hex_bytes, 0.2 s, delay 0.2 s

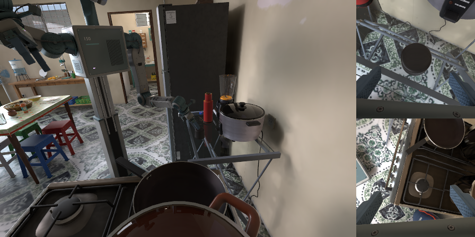R -466 42 577, 41 90 -14, 36 -30 -88, 110. L 80 536 1050, 47 86 20, 40 0 -92, 110. Camera 1422, -2 42 91, 100 6 0

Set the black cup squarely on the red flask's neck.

8008068058008008000007FA8038C18087F4806000
